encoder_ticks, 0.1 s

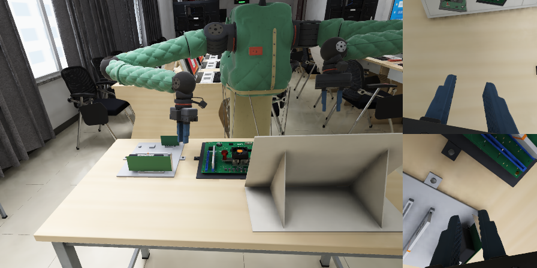R joints 49 75 -58 129 -118 84 -81, 618 -411 911, 26 -8 -96, 72 68 14, 22. L joints 91 51 -94 135 -115 81 -117, 619 133 1006, 39 -8 -92, -38 -92 -8, 34. Torso joints 672. Base. Camera 1452 -335 1325, -90 -1 -43, 2 100 -5
2605,2901,1389,3512,708,3000,1125,22,3084,2632,978,3583,742,2965,715,34,672,0,0,2048

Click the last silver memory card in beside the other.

2589,2933,1400,3508,713,2980,1212,22,3084,2632,978,3583,742,2965,715,34,672,0,0,2048
